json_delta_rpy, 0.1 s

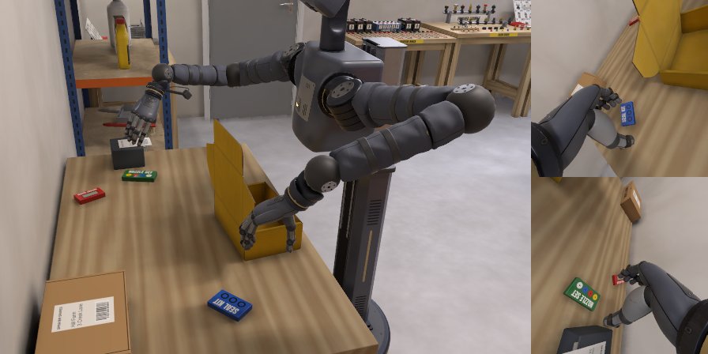R 596 -263 154, 36 -10 -93, 26 97 0, 83, tips 15 -2 125, 21 95 126, 4 96 125, -13 97 121, -27 97 106. L 331 447 167, 0 0 -100, -86 50 0, 70, tips 15 -4 124, 21 -89 125, 4 -89 125, -13 -90 122, -28 -91 108. Base. Camera 575 1318 778, -23 -87 -45, -97 24 4

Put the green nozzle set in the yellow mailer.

{"base": {"forward": 7.1, "left": 0.0, "turn_left": 0.0}}
